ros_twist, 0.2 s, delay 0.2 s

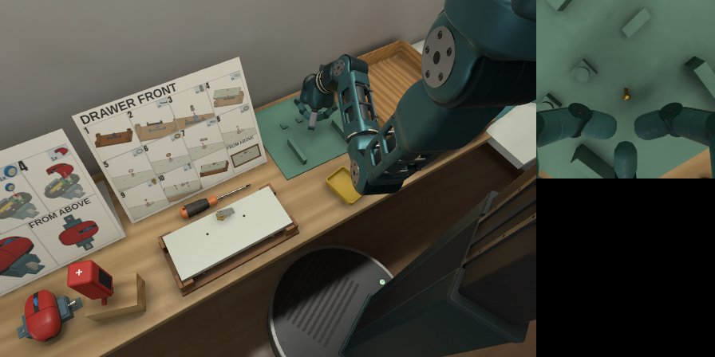R 366 -268 52, 0 0 -100, -99 14 0, 17, tips 0 -17 137, 15 8 136, -14 8 137. Base. Camera 103 384 831, 28 -45 -85, -82 -57 3

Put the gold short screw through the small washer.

twist: {linear: {x: 0.000, y: 0.000, z: -0.009}, angular: {x: 0.00, y: 0.00, z: 0.00}}
gripper: {position: 0.017}
thumb: {thumb_x: 0.000, thumb_y: 0.000, thumb_z: 0.000}
index: {index_x: 0.000, index_y: 0.000, index_z: 0.000}
middle: {middle_x: 0.000, middle_y: 0.000, middle_z: 0.000}
cmd_vel: {linear: {x: 0.000, y: 0.000}, angular: {z: 0.00}}
